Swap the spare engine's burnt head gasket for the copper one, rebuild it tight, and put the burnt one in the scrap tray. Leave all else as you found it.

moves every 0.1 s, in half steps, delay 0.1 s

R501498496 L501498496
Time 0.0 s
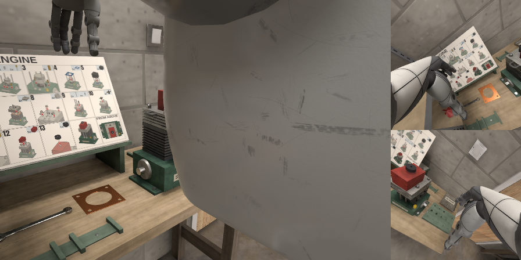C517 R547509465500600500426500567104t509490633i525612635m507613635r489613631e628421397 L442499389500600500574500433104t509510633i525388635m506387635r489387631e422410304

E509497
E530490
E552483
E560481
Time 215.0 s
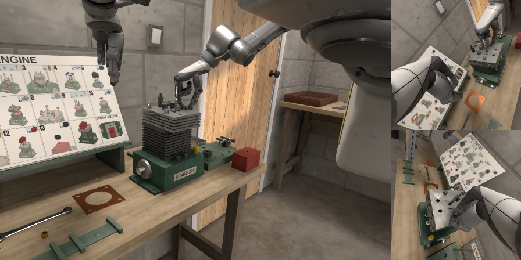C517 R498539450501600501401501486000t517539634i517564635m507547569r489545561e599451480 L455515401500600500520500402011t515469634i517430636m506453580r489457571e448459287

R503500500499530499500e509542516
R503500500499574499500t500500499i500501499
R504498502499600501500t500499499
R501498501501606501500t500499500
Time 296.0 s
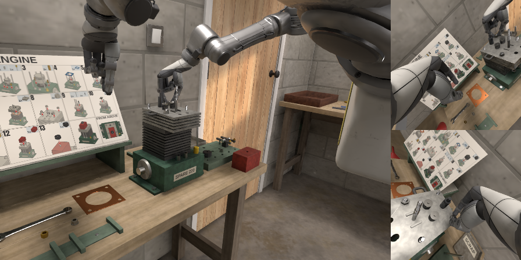C517 R482539466501600501401501513001t517539633i517564635m507548568r489546561e591463481 L451520397500600500552500414011t515469634i517430635m507453580r489457571e452447288

R503498500499438501500t500505498i501493498
R503498500497466503500t500501500i500498500r500499500
R503498500499498501500t500500499i500501500r500499501e497512503
R504498502500534500500t500499500e500496500
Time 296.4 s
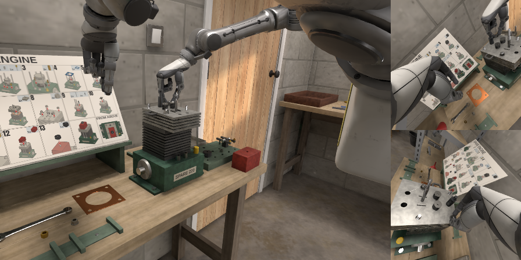C517 R482539466500600500404500471001t517538633i517564635m507548568r489546560e590460480 L451520397500600500552500414011t515469634i517430635m507453580r489457571e452447288

R504500499499558499500i500501500
R503500494500572500500
R503500497500586500500
R501500499501598501500i500499499
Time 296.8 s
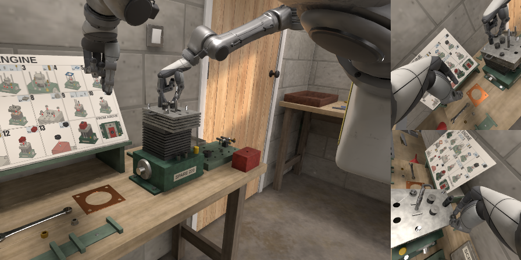C517 R482539466501600500400501506004t516537633i517567635m507548568r489546561e591460480 L451520397500600500552500414011t515469634i517430635m507453580r489457571e452447288

R501500499501604501500
R501498499501606501500i500499499e433512476
R500498497500606500500
R500498497501606499500i500499500e409500454
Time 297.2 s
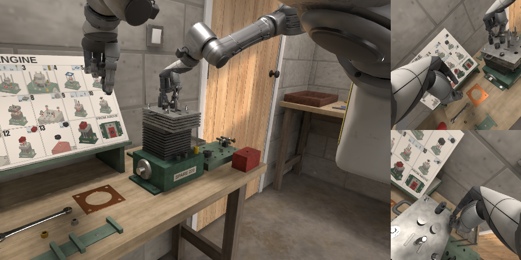C517 R482539466500600499430500572004t516537634i517565634m507548568r489546561e583464478 L451520397500600500552500414011t515469634i517430635m507453580r489457571e452447288

R501500499503606497500
R501498499503594497500t500498500i500503501m499499512r500498510
R503498497502554496500t500499500i500500501
R504498499500516497500
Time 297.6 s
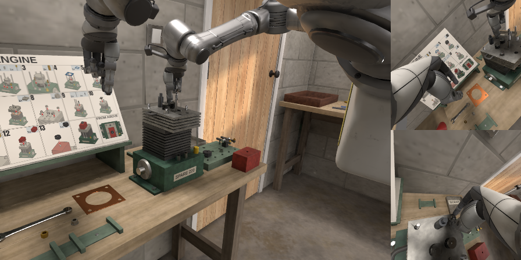C517 R482539466498600500497500600005t516535634i517566634m507547571r489544564e566465469 L451520396500600500552500414011t515469634i517430635m507453580r489457571e452447288

R506498500501502499500t500499500i500497500
R506498500501504499500i500496500
Ri500496500
R501500499500502500500t500499500i500496500
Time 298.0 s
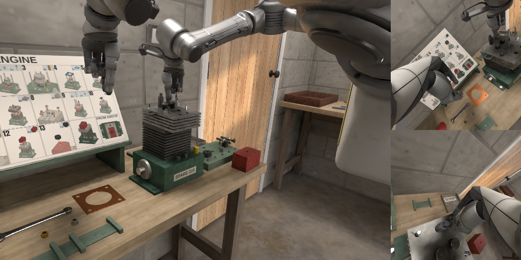C517 R482539466500600500506500600005t516534634i517564635m506547580r489544571e564465467 L452520397500600500552500414011t515469634i517430635m507453580r489457571e452447288

Rt500501500i500499499
Rt500505499i501495498m500500499r500500499
Rt501509498i502491497m500500496r500500497
Rt501510498i502490497
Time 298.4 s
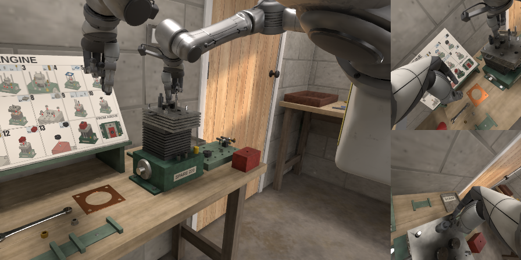C517 R482539466500600500507500600004t516535634i517562635m506547580r489544571e563465467 L451520397500600500552500414011t515469634i517430635m507453580r489457571e452447288

Rt500509498i501490497m500500497r500500497
R501498499500496500500t500509498i501489497m500500497r500500497e497496497
R501498499500484500500t500508497m500500497r500500497
R503498500500448500500t500508497m500500497r500500497
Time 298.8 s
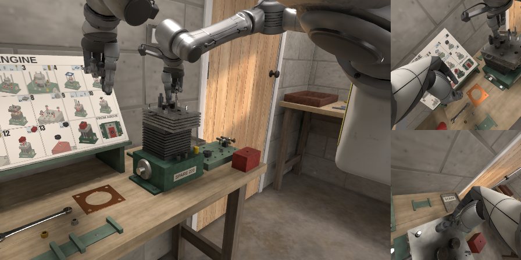C517 R482539466500600500506500600002t516537634i517562635m507548575r489544567e563465467 L451520397500600500552500414011t515469634i517430635m507453580r489457571e452447288

R503500500499414501500t500508498i502489496m500500497r500501497e564498541
R504500499499398501500t500508498m500500497r500501497
R504500499499394501500t500509498m500500497
R504500499499394501500t501509497m500500497r500501498e580504538
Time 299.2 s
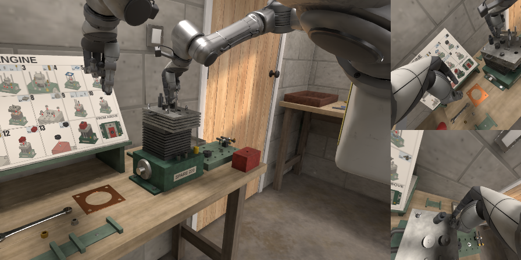C517 R482539466500600500454500589002t516536634i517561635m507548572r489545563e575464474 L451520397500600501552500414011t515469634i517430635m507453580r489457571e452447288

R504500499499394501500t500508498m500501497
R506500497499396501500t500508498r500501499
R506500497497400500500t500507498r500501499e525476504
R506500500497414500500t500507498e502458490
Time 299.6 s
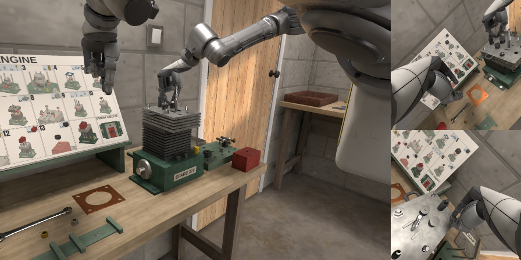C517 R482539466501600501405501532002t516538634i517562636m507549568r489546561e589463480 L451520397500600500552500414011t515469634i517430635m507453580r489457571e452447288

R504500502499426501500t500506498
R504500502499436501500t500505499i502490497e491522503
R504500499499462501500t500502499i501496499
R506500500497492500500t500501500i500501500
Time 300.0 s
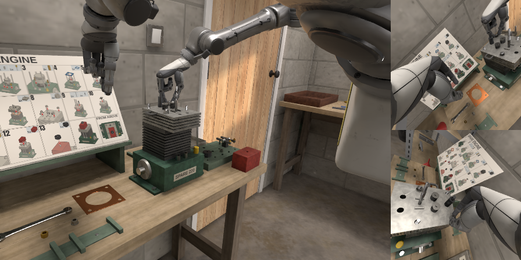C517 R482539466500600501403500476002t516537634i517562636m507549568r489546560e589459479 L451520396500600501552500414011t515469634i517430635m507453580r489457571e452447288

R506500500499528499500t500500499e497490497
R506500500499556499500t500499500i499501500e503494500
R504500499500570500500t500498500
R504502499500584500500t499497500i499502499
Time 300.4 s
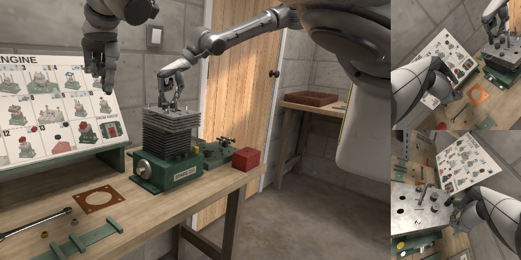C517 R482539466501600500400501490004t516537633i517565636m507549568r489546560e590459480 L451520397500600500552500414011t515469634i517430635m507453580r489457571e452447288

R503502500501596501500t500498500
R501500501501604501500t500500501
R499498499501606501500t500501500e431508474
R500498497501608501500i500501500m500500502r500499502
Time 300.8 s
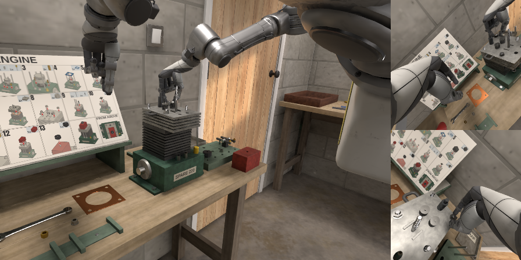C517 R482539466500600499415501553007t516535634i517567635m507549568r489546560e587464480 L451520397500600500552500414011t515469634i517430635m507453580r489457571e452447288

R500498497503608500500t500499500r500499503e411498455
R501498499501606499500m500501504r500499505
R501498499503602497500i500499500m500498511r500498510
R501498499503564497500t500503500i500496500m500498510r500498508
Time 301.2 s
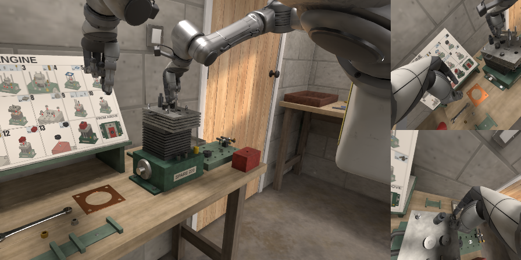C517 R482539466499600499476501597008t516535634i517569635m507549570r489545563e571464472 L451520397500600500552500414011t515469634i517430635m507453580r489457571e452447288

Ri500496500
R506498500501504499500i499500500
R506498500501504499500t499500500i501497499
R503498500500502500500t500504499i501493498m500500499r500500499
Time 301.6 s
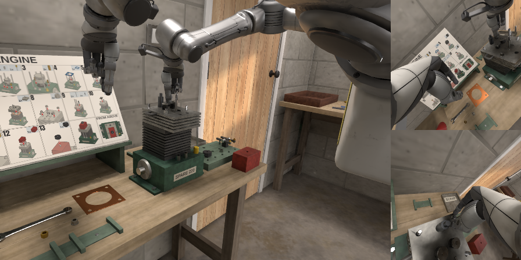C517 R482539466500600500504500600005t516536634i516568636m507547580r489543571e564465467 L451520397500600500552500414011t515469634i517430635m507453580r489457571e452447288

R503498500500492500500t501508497i502490497m500500496r500500497
R504498502500456500500t501508498e529492519
R504498502500420500500t500506498i501494498m500500497r500500497
R504498502499400501500t500506498m500500497r500500497
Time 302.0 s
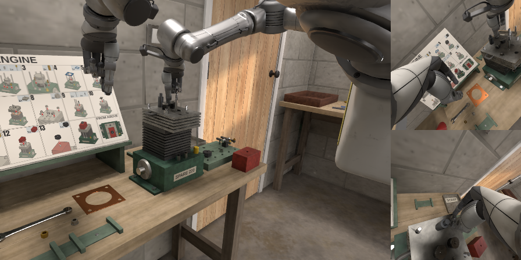C517 R482539466500600500493500600002t516537634i517563635m507547577r489543569e566464469 L451520396500600501552500414011t515469634i517430635m507453580r489457571e452447288

R506498500499394501500t500508498i500493498m500500497r500500497e584502545
R503498500499394501500t500509498i501492498m500500497r500500497
R503498500499394501500t500509497i501491497m500500497r500501497e573500530
R504498502497396503500t500509497m500500497r500501497
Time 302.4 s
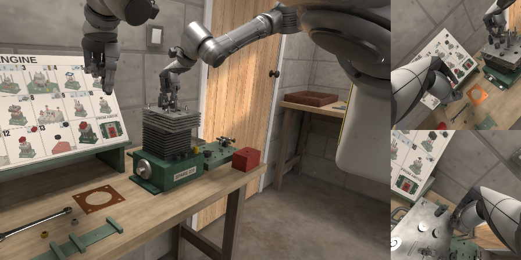C517 R482539466502600501421501561001t516538634i517563635m507547573r489543564e586463479 L451520397500600500552500414011t515469634i517430635m507453580r489457571e452447288

R506500500497398503500t501509497i502490497m500500497e535480508
R504500499497410503500t500508498m500500497r500501498e507462493
R503498500499426501500t500508498m500501498
R501498501499434501500t500507498i501490497r500501499e489512500
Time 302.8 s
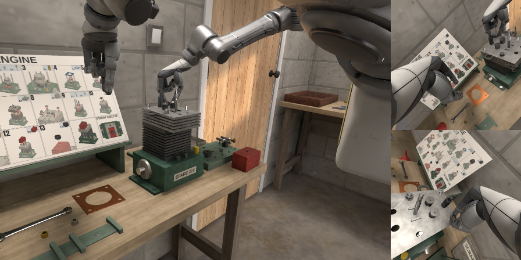C517 R482539466501600500400501503001t517539633i517564635m507547569r489545562e590458479 L451520397500600500552500414011t515469634i517430635m507453580r489457571e452447288

R503498500499454501500t500504499i500495499
R504498499499482501500t500501500i500501500m500499501r500499501
R504498502500518500500t500500499r500499501e499496499
R504500499500548500500t500499500i500501500e504500502
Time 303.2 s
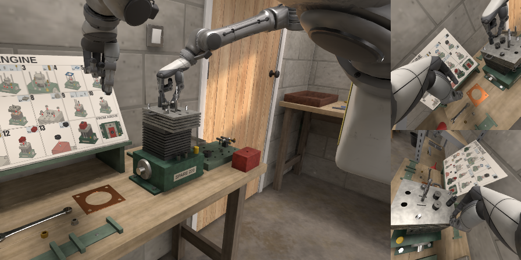C517 R482539466500600500404500471002t516538634i517565635m507548569r489545561e589460479 L451520397500600500552500414011t515469634i517430635m507453580r489457571e452447288

R504500496500564500500e511534512
R504500496500578500500t500499500e505558514
R503500500499594501500
R500500500500602503500i500500499
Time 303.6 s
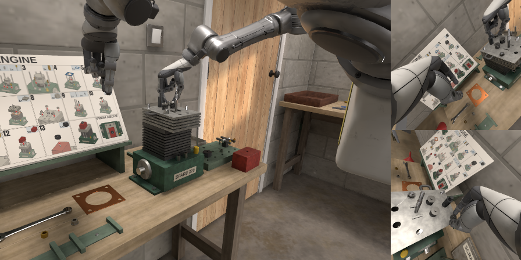C517 R482539466501600500401501514004t516537634i517566636m507547569r489545562e591464481 L451520396500600500552500414011t515469634i517430635m507453580r489457571e452447288

R500500497501606501500e436512478
R500498497503606500500
R500498497501606499500
R501498499501606499500e408504452
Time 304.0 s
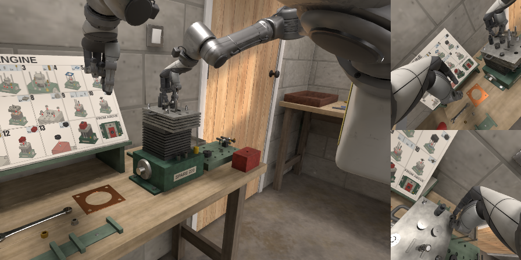C517 R482539466499600499438500578004t516536633i517566635m507547569r489545562e581468478 L451520397500600500552500414011t515469634i517430635m507453580r489457571e452447288

R501498499503604497500t499498501i499503501m500500503r500500502e403492441
R503496497503576497500i500500501m499500511r500499510
Rt500499500i500497500
Ri500495500
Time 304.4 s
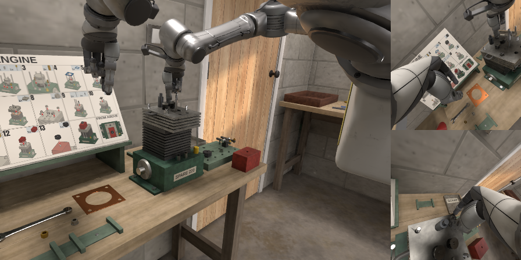C517 R482539466499600500502500600007t516534634i517568636m507547574r489544566e565467469 L451520397500600500552500414011t515469634i517430635m507453580r489457571e452447288

R504498502500504497500i500495500
R503498500499502499500i500496500
R501500499500496500500t500499500i501495500
R503500497500468500500t500503500i501496499r500500499e521494513
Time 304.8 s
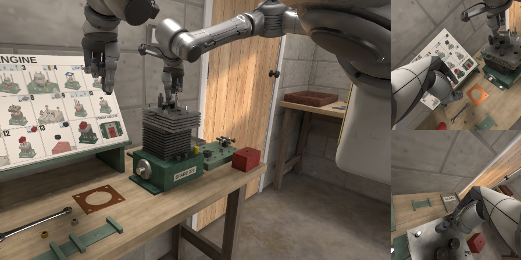C517 R482539466500600500506500600005t516533634i517563636m506547580r489544572e564468468 L451520397500600500552500414011t515469634i517430635m507453580r489457571e452447288

R504500499500428500500t500507498i501492497m500500498r500500498
R504500499500402500500t501511497i502488495m500500496r500500497
R504500499499396501500t501509498r500500497e585500546
R504498499499394501500t500509498i502489496m500500497r500500497
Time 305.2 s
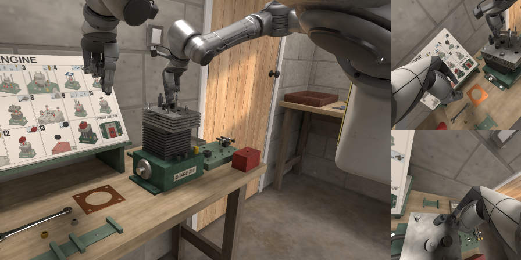C517 R482539466501600501463500593002t516536633i517562635m506547578r489544570e573466474 L451520397500600501552500414011t515469634i517430635m507453580r489457571e452447288

R504498499499394501500t500508498m500500497r500500497e575502533
R504498499497396503500t500508498m500500497r500500497
R506498497497396503500t500508498m500500497r500500497
R506500497497404503500t500507498m500500497r500501497e517464498
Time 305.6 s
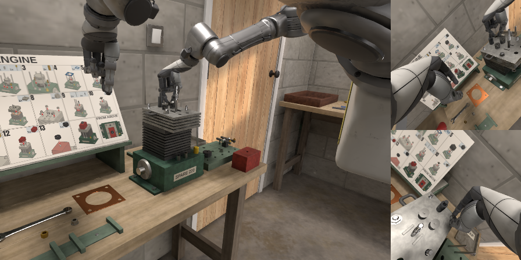C517 R482539466501600501409501542001t516538634i517562635m506548574r489544566e588465480 L451520397500600501552500414011t515469634i517430635m507453580r489457571e452447288

R506500500499418501500t500506498m500500497r500501497
R504500502499428501500t500506498m500500497e486492494
R504498499499448501500t500503499i501494498m500500499
Rt500501500i499500500m500500502r500499502
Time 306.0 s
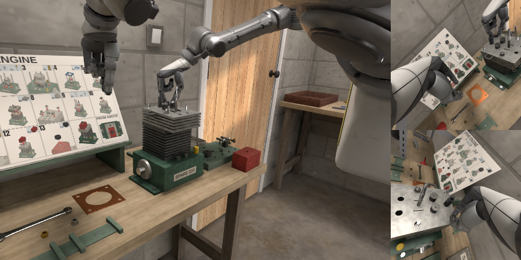C517 R482539466500600501402500481001t517538633i517563635m507548571r489545562e590460480 L451520396500600501552500414011t515469634i517430635m507453580r489457571e452447288

R506498500499514499500t500499500i500501500
R504500499499546499500r500500501e503498500
R503500497500564500500i500500499e510532510
R503500500501554501500t500498500e511552514
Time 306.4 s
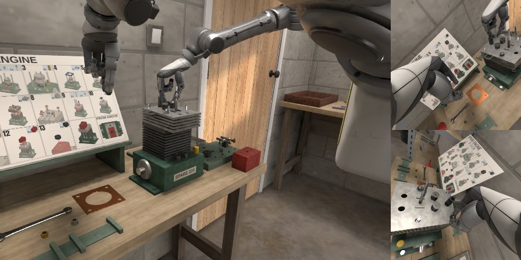C517 R482539466501600500401501485003t516537633i517565636m507548573r489544563e591460480 L451520397500600500552500414011t515469634i517430635m507453580r489457571e452447288

R503500503500528503500t500498500i500501500
R503498500
hold
Ri499501500
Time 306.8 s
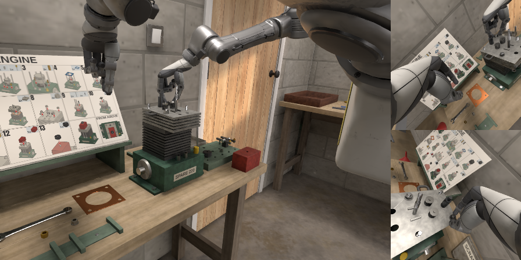C517 R482539466500600500400500510006t516535633i517566636m507548573r489544563e592466482 L451520397500600500552500414011t515469634i517430635m507453580r489457571e452447288

Rt500501500
hold
R501498499
Ri500499500
hold
Ri500500499r500500501
Ri500501500
R501498499500508500500i500501500
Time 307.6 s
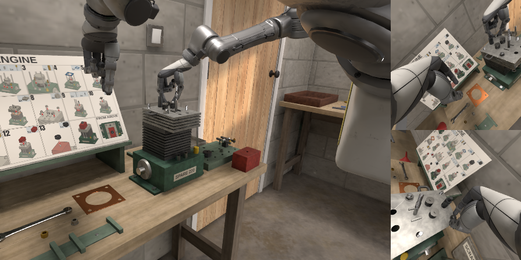C517 R482539466500600500400500510005t516536633i517566635m507548573r489544564e592466482 L451520397500600500552500414011t515469634i517430635m507453580r489457571e452447288

R501498499500544500500
R501498499500582500500
R501498499500600500500t500499500m500500501e445514483
R501498499501604499500
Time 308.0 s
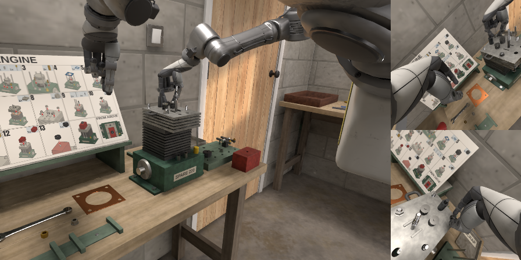C517 R482539466500600499412500547005t516536634i517567635m507548573r489544564e590469481 L451520397500600500552500414011t515469634i517430635m507453580r489457571e452447288

R500498497501606499500t500499500i500501500m500499503r500499504
R500498497501606499500t500499500m500498504r500499505e409504456
R501498499501606499500t500498501m500499504r500500505
R503498497503598497500t500500501i500499500m500500504r500500504
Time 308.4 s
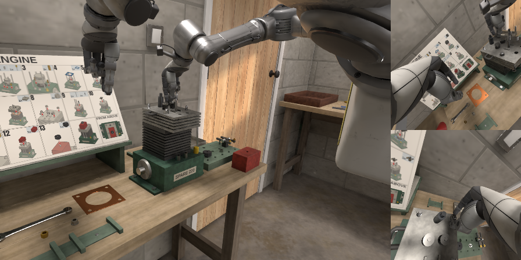C517 R482539466499600498469501595006t516534634i517568635m507546577r489543568e575470475 L451520397500600500552500414011t515469634i517430635m507453580r489457571e452447288

R503498497503558497500t501503500i500496500m500501503
R503498497503518497500t501505500
R506498500501504499500t501505500i500495500
R506498500501504499500i499500500
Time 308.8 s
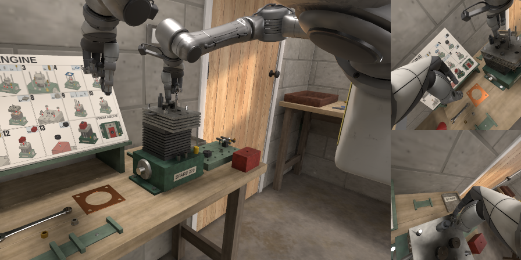C517 R482539465500600500504500600003t516537634i517565636m507547580r489543572e565471469 L451520397500600500552500414011t515469634i517430635m507453580r489457571e452447288

R503498500501500499500t500502499i500497499e496496496
R501498499500488500500t500506498i501493498m500500498r500500498e504492502
R503498500500452500500t501510496i502489496m500500496r500500497
R504498502500416500500t501510497i502489496r500500497
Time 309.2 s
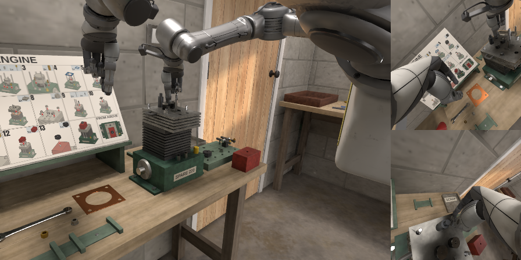C517 R482539465500600500498500600001t517538634i517564636m507547579r489543570e565470469 L451520396500600501552500414011t515469634i517430635m507453580r489457571e452447288

R504498502499400501500t501510497i502489496m500500497r500500497e579500546
R503498500499396501500t501511497m500500497r500500497
R504498499499394501500t501511497m500500497r500500497e582500538
R504498499499394501500t501511497m500500497r500500497
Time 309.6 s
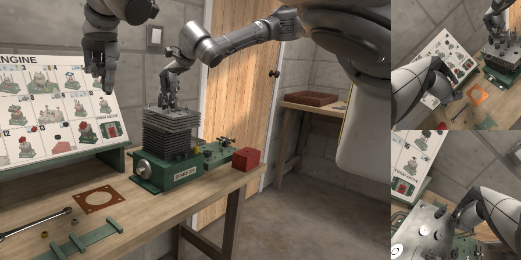C517 R482539465501600500433501574001t517538634i517563635m507548575r489543566e579469477 L451520397500600501552500414011t515469634i517430635m507453580r489457571e452447288

R503498500497394503500t501510497m500500497r500501497e557494520
R503498500497396503500t501510497m500500497r500501497e535476508
R503498500497406503500t501510497m500500497
R501498501499418501500t501510497m500500497r500501498
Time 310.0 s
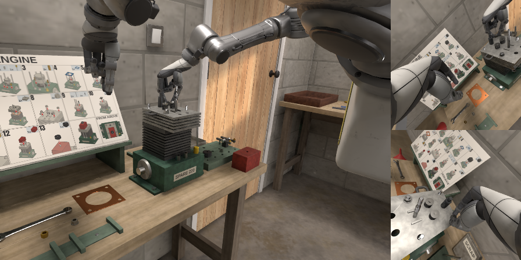C517 R482539465501600501400501507000t517539634i517564635m507548571r489544562e591466481 L451520397500600500552500414011t515469634i517430635m507453580r489457571e452447288

R501496501499434501500t500506498i501493498m500500499r500501499
R501496499497466503500t500502500i500498500m500500501r500500501
R503498500499502501500t500499500i500501500m500500502
R503498500500540500500e503498500
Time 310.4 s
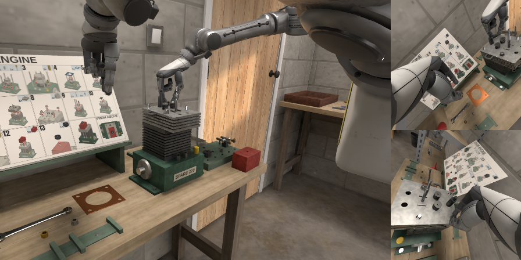C517 R482539466500600500404500471002t516538634i517564635m507548570r489545562e591464481 L451520397500600500552500414011t515469634i517430635m507453580r489457571e452447288

R504498499500564500500i500501500
R504500496499580501500t500499500i500501500
R503500497500592500500t500498500i500502500
R501500499500602500500
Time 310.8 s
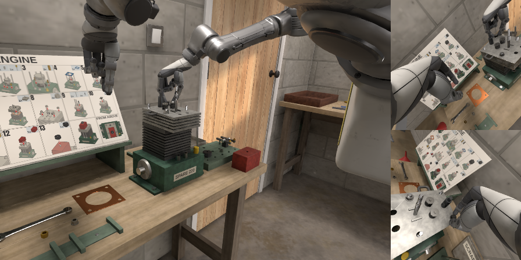C517 R482539466501600500402501519004t516537634i517567636m507548571r489545563e592464481 L451520397500600500552500414011t515469634i517430635m507453580r489457571e452447288

R499498499501606501500i499501499
R500500497501606501500t500499500m500500501r500499501e422508470
R500498497501606499500t500498500i499500500m500500502r500499504
R501498499503606497500m500500502r500499506
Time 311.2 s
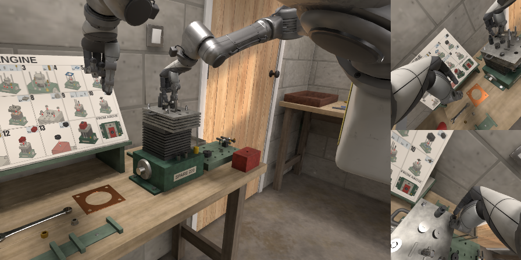C517 R482539466499600499442501582006t516535634i517568635m507548572r490544563e582468478 L451520397500600500552500414011t515469634i517430635m507453580r489457571e452447288

R503498497503604497500m500500502r500500506e405510446
R503500497503584497500t500503500i500499500m499499508r500500505
R503498497t501504500i501496500
R504498499500510497500t501504500
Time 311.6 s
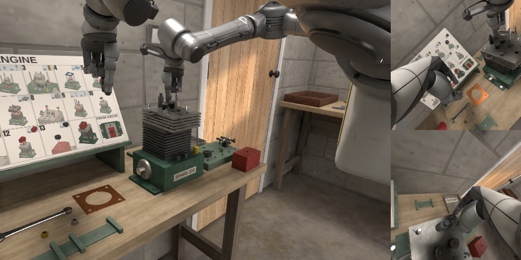C517 R481539466499600500503500600005t516535634i517568635m507547578r490543571e566469470 L451520396500600500552500414011t515469634i517430635m507453580r489457571e452447288

R506498500499504499500t500504500i500496500
Rt500501500i500499500
R504498499501498499500t500505498i500495498m500500498r500500499
R504498499501474499500t501508497i501492497m500500496r500500497
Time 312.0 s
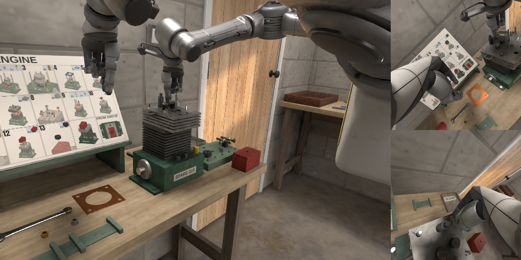C517 R482539465500600500506500600002t516537635i517565636m506547580r490543571e564469468 L451520397500600500552500414011t515469634i517430635m507453580r489457571e452447288

R503500500500436500500t500507498e549494531
R504498502499408501500t500508498i501491498m500500497r500500497
R506498500499396501500t500509497i501491497m500500497r500500497e581496545
R506500500499394501500t501511497i502490497m500500497r500500497
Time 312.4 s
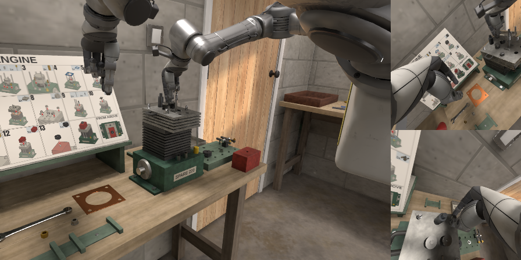C517 R482539465501600500458500591001t516538634i517564635m507547576r490543568e572468474 L451520397500600501552500414011t515469634i517430635m507453580r489457571e452447288

R506498500499394501500t501511497m500500497r500500497
R504498499499394501500t501510497m500500497r500501497e569496526
R504500502497394503500t500510497m500500497r500501497
R503498500497400503500t500510497m500500497r500501497e524468502
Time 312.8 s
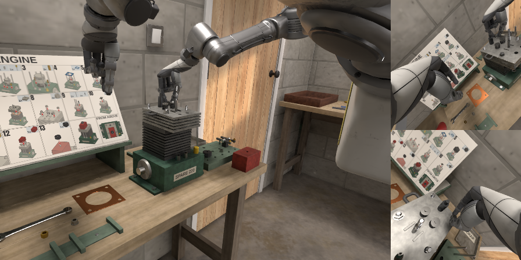C517 R482539465502600501407501536001t517539634i518564635m507547572r490544564e588467481 L451520397500600500552500414011t515469634i517430635m507453580r489457571e452447288

R504498502497412503500t500510497m500500497
R501498501499424501500t500509497i501489496m500501497r499501498
R501498501499446501500t500505498i500494498m500500499r500501500e489518500
R501498499t500501500i500501500m500500502r500500501
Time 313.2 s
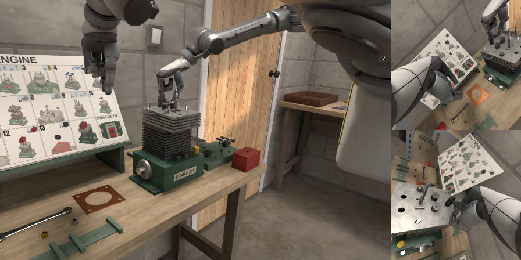C517 R482539466501600501403501476001t517538634i517563635m507548568r489545561e590461480 L451520396500600500552500414011t515469634i517430635m507453580r489457571e452447288

R503498500499514501500t500501500
R503498500500548500500t500499500i500501500r500499501e503494500
R503498497500566500500i500501500
R503500497500578500500t500499500i500501500
